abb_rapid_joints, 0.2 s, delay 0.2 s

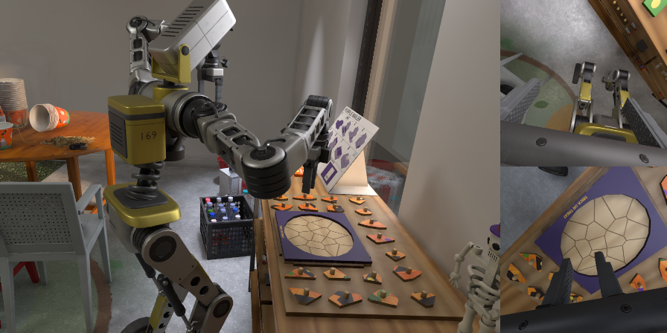R joints 110 107 -92 134 -82 106 -88, 240 -400 181, 0 0 -100, 90 44 0, 30. L joints -16 136 48 125 -41 82 -122, 288 184 310, 0 0 -100, 0 -100 0, 110. Torso joints 378. Base. Camera -435 -988 549, 59 73 -34, 79 -61 6
T_ROB_R: MoveAbsJ [109.6,106.9,-92.1,133.9,-82.3,105.9,-87.9], vmax, fine, tool0;
T_ROB_R: g_MoveTo 29.8;
T_ROB_L: MoveAbsJ [-15.7,135.5,48.0,125.3,-41.1,82.2,-122.3], vmax, fine, tool0;
T_ROB_L: g_MoveTo 110.0;
Set_torso [378.3];
Set_base [0.0,0.0,0.0];

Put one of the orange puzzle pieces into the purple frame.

T_ROB_R: MoveAbsJ [96.7,127.7,-91.3,131.4,-90.5,95.2,-65.8], vmax, fine, tool0;
T_ROB_R: g_MoveTo 29.9;
T_ROB_L: MoveAbsJ [-15.8,135.5,47.9,125.7,-41.3,81.8,-122.2], vmax, fine, tool0;
Set_torso [380.8];
Set_base [0.0,0.1,0.0];
